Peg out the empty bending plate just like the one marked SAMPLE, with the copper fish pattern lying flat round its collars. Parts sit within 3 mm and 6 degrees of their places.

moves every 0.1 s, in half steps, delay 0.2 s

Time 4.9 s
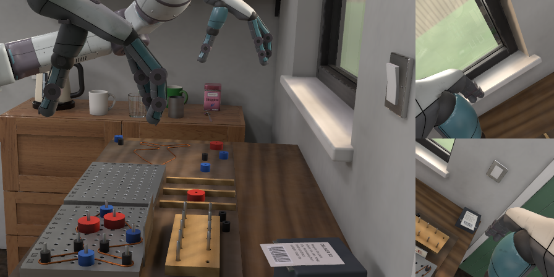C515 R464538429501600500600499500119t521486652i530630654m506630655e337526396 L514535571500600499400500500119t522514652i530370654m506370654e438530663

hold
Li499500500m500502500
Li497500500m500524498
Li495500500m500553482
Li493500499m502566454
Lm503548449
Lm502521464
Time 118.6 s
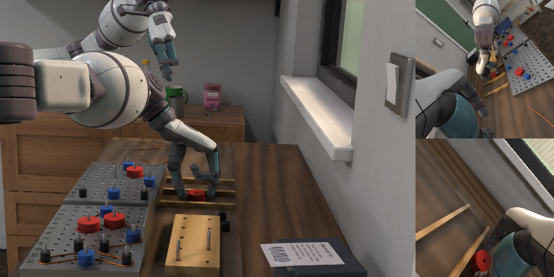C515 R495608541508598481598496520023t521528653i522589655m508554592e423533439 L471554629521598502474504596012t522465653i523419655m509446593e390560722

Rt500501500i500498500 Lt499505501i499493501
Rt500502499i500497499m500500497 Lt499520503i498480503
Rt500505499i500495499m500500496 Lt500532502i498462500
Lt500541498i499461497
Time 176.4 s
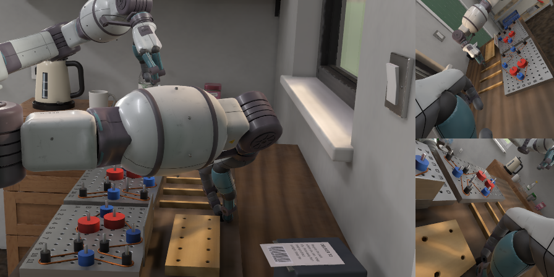C515 R510608513516598514451496587002t521542654i524576655m508554593e421553432 L462562629521598503464505593023t524472633i525412636m509446593e371545729

R477452511500510500500
R455442522500518500500t501507498i501493498m500500496
R431444532500526500500t500507498m500500496
R413452539500534500500m500500496e437480443
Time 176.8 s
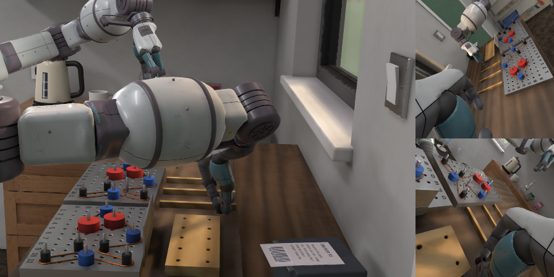C515 R508602514516598513453496588000t522543653i524575655m508553589e419551430 L462562629520598503464505593023t524472633i525412636m509446593e371545729

R407464541500538500500m500500496e433482442
R405472543503538500500t501507498i501493498m500500496 Le501496498
R406480546503536500500m500500496
R406482546503536500500e448480466
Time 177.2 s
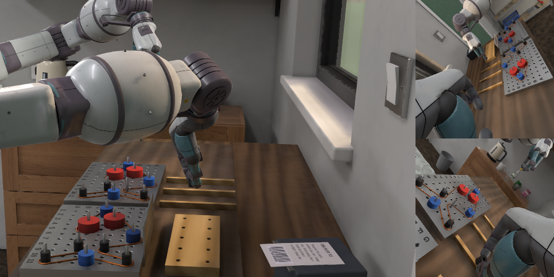C515 R491592521519598508475497597000t521544653i524575655m509554585e408545420 L461561629521598503464505593023t524472633i525412636m509446593e371545729

R407494544503538502500m500501497
R411498542503536502500
R422506537502532501500
R436514531501526498500
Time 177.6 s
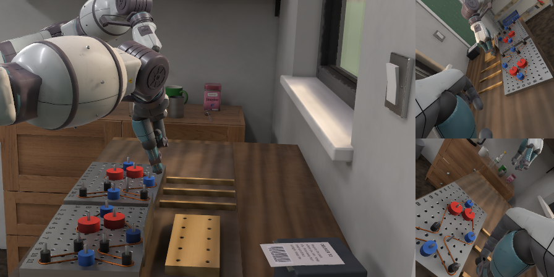C515 R472588531521598503502496600000t521544653i524575655m509554580e397540413 L461561629520598503464505593023t524472633i525412636m509446593e371544730

R459520520503516500500
R479522509502508501500
R493516503
R499508502
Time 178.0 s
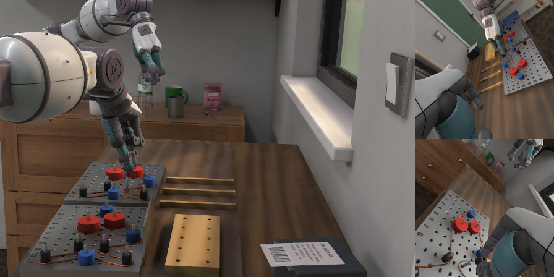C515 R458591537521598500521495598000t521544653i524575655m509555579e392536410 L461561629521598503464505593023t524472633i525412636m509446593e371544730

hold
hold
R500500497
R501502496
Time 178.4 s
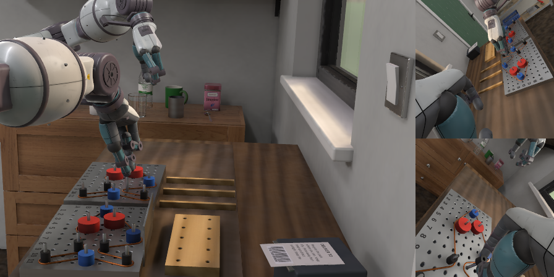C515 R457593538521598500523496597000t521544653i524575655m509555579e392536410 L462562629520598503464505593023t524472633i525412636m509446593e371544729

R501504496
R501504498
R500508500
R500512500e503514500
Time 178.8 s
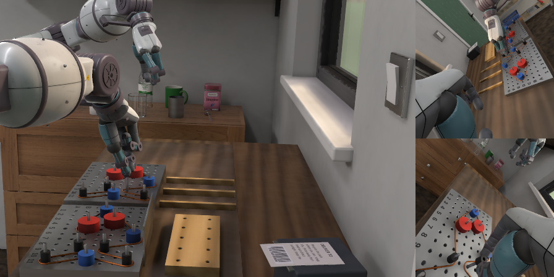C515 R457593537521598500522495597000t521544653i524575655m509555579e392536410 L462561629521598503464505593023t524472633i525412636m509446593e371544730

R500510500e501510498
hold
hold
hold
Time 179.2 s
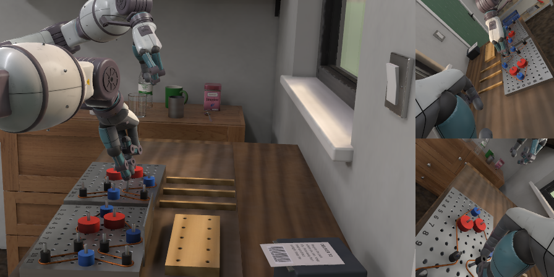C515 R457595537521598500522495597000t521544653i524575655m509555579e392538410 L462562629521598503464505593023t524472633i525412636m509446593e371545730

hold
R500512500
R501526498
R501534498
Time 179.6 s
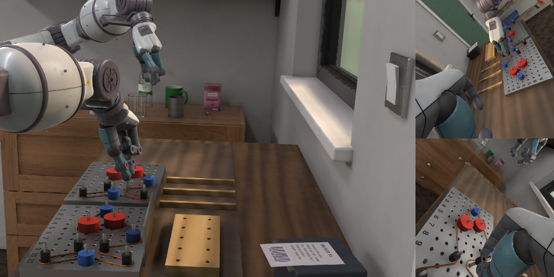C515 R457595537521598500522495597000t521544653i524575655m509555579e392538410 L462561629521598503464505593023t524472633i525412636m509446593e371544730

R500532500t501505499i500494499m500501499
R500520500t500502500i500498500m500501500
R500508500t500499500i501500500m500499500
R500502500i500501500m500499501
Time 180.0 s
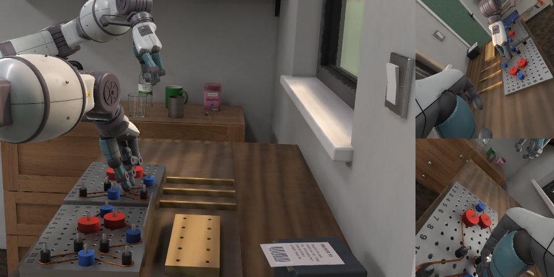C515 R457602537521598500522495597001t521544653i524575655m509555579e392540410 L462562629521598503464505593023t524472633i525412636m509446593e371544730

Rt500499499
Rt500499500i499501500
Rt500497500i499503499
Rt500494500i499506499m500500502
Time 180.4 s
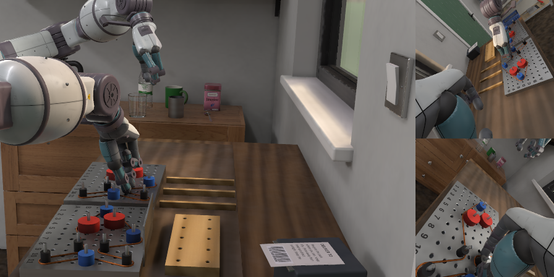C515 R457603537521598500522495597003t521542653i524576655m509555579e392540410 L462561629521598503464505593023t524472633i525412636m509446593e371544730

Ri499505500m500499506
R500498500i500502500m500500505
R500488500t500498500m500500509
R500474500i500499500
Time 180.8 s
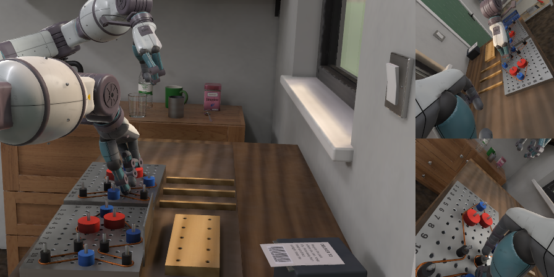C515 R457603537521598500522495597011t521537653i523582655m509554583e392540410 L462562629521598503464505593023t524472633i525412636m509446593e371544730

R500454500m500500506e497490500
R501438496e491486496
R500424483m500500502e481484492
R499418470
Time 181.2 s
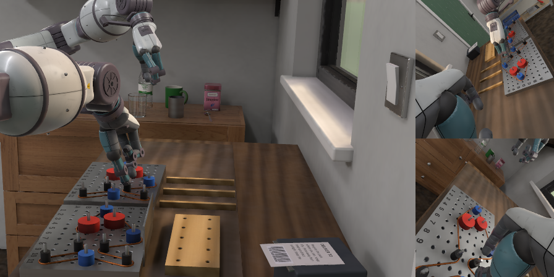C515 R457595537521598500522495597012t521536653i523581655m509554591e392538410 L462561629521598503464505593023t524472633i525412636m509446593e371544730

R500420451
R499430436
R500446424
R503458416
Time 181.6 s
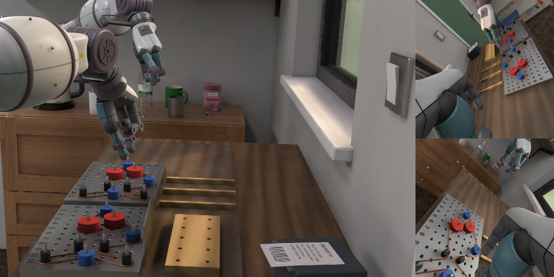C515 R457579529521598500522495597012t521535653i523581655m509554592e386535407 L462562629521598503464505593023t524472633i525412636m509446593e371545730

R501472420
R501482427e456524479
R502492442
R503496455
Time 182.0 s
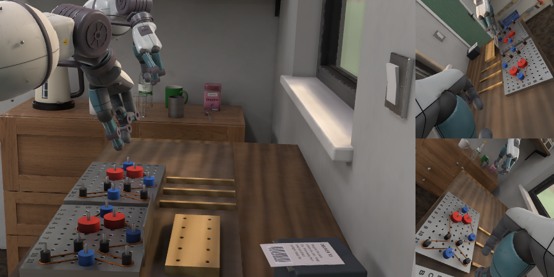C515 R457571512521598500523495597012t521535653i523581655m509554592e374537401 L462561629521598503464505593023t524472633i525412636m509446593e371545730

R500498476
hold
R500500500
hold
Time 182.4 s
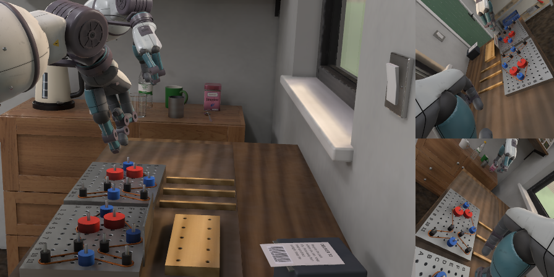C515 R457570504521598500523495597012t521535653i523581655m509554592e368541398 L462562629521598503464505593023t524472633i525412636m509446593e371545730

hold
hold
hold
hold
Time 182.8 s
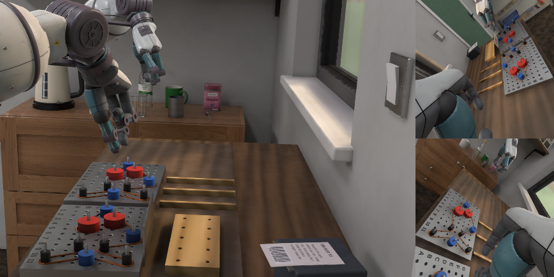C515 R457570504521598500523495597012t521535653i523581655m509554592e368540399 L462562629521598503464505593023t524472633i525412636m509446593e371545730

hold
hold
hold
hold
